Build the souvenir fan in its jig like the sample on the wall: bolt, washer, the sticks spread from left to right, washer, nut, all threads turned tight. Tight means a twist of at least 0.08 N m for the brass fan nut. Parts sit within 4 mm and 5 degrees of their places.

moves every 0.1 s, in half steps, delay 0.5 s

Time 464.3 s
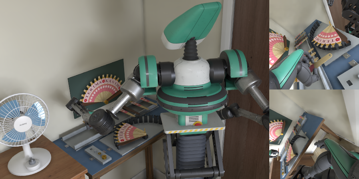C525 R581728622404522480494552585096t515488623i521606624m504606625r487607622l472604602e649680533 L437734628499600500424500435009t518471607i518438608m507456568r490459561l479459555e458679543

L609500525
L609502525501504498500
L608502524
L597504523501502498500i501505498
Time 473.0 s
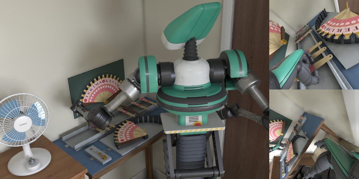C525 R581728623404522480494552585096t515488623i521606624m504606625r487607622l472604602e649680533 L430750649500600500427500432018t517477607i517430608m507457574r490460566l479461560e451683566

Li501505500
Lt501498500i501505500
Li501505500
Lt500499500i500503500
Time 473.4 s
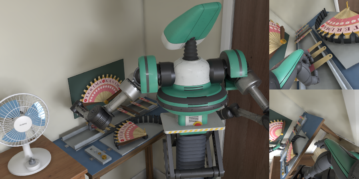C525 R581728623404522480494552585096t515488623i521606624m504606625r487607622l472604602e649680533 L430750650500600500427500432013t517473607i517434608m507457574r490460566l479461560e451684566

Lt500499499i500502499m500500499r500500499l500499499
Lt500499498m500500497r500500497l500500498
Lt500497498i501504498l500500497
Lm500500497r500500497
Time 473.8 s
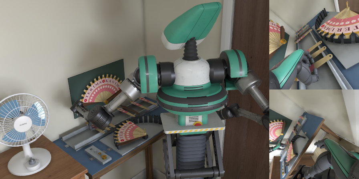C525 R581728623404522480494552585096t515488623i521606624m504606625r487607622l472604602e649680533 L430750650500600500427500432009t518472607i518438608m507457574r490460566l479461560e451684566

Lm500500497r500499498l500499498
hold
L500500500
L500494500
L500486500
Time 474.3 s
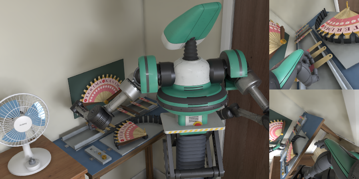C525 R581728623404522480494552585096t515488623i521606624m504606625r487607622l472604602e649680533 L430750650500600500427500432009t518471607i518438608m507457572r490460563l479461557e451684566

L500470500
L500458500
L504450500
L513446500501502498500
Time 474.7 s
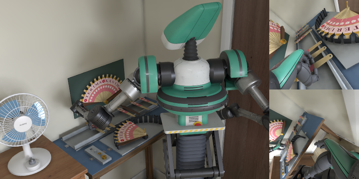C525 R581728623404522480494552585096t515488623i521606624m504606625r487607622l472604602e649680533 L430750650500600500427500432009t518471607i518438608m507457569r490459561l478460556e451683566

L533454497500504500500
L553468494500506500500
L577484492500508500500
L593494491501510498500e517504468
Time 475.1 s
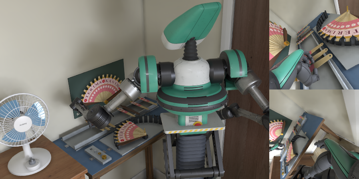C525 R581728623404522480494552585096t515488623i521606624m504606625r487607622l472604602e649680533 L430743650500600500427500432009t518471607i518438608m507457569r490459561l478460556e450681564

L603500490498512499500
L606502489498514499500
L608502490501514498500
L608502490501512498500
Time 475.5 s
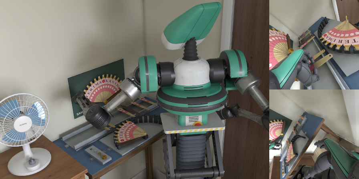C525 R581728623404522480494552585096t515488623i521606624m504606625r487607622l472604602e649680533 L438734649500600500424500435009t518471607i518438608m507457569r490459561l478460556e452681558

L605500491501512498500
L606502489500512500500
L603502490500512500500
L598504491501512498500
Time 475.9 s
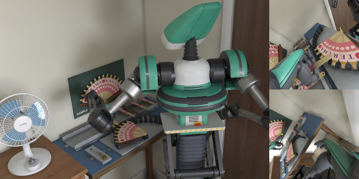C525 R581728622404522480494552585096t515488623i521606624m504606625r487607622l472604602e649680533 L460734646500600500419500442009t518471607i518438608m507457569r490459561l478460556e455682552

L581506494501510498500
L562508495501506498500
L537508495501504498500
L520506497
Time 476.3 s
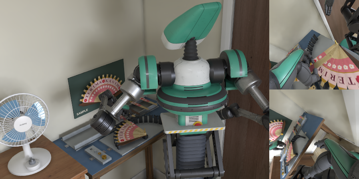C525 R581728622404522480494552585096t515488623i521606624m504606625r487607622l472604602e649680533 L482735643499600500414499449009t518471607i518438608m507457569r490459561l478460556e457683550

hold
hold
hold
L500502500
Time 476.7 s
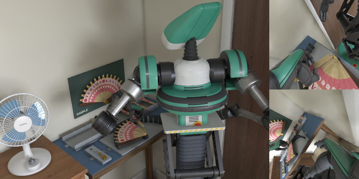C525 R582728623404522480494552585096t515488623i521606624m504606625r487607622l472604602e649680533 L497736641500600501411500454009t518471607i518438608m507457569r490459561l478460556e458684551

hold
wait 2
L496504498499500502500
L495506497
L493510496499502502500
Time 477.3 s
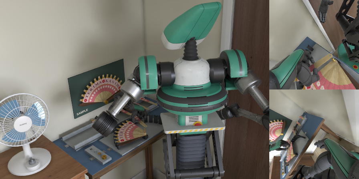C525 R581728623404522480494552585096t515488623i521606624m504606625r487607622l472604602e649680533 L499737641500600501411501455009t518471607i518438608m507457569r490459561l478460556e459685551

L493512496
L495512497
L498512499501500503500
L500510500
L502508501
hold
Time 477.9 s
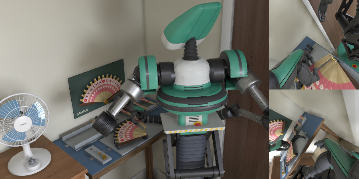C525 R581728623404522480494552585096t515488623i521606624m504606625r487607622l472604602e649680533 L498738640499600500411499455009t518471607i518438608m507457569r490459561l478460556e458684550

L500502500
hold
hold
hold
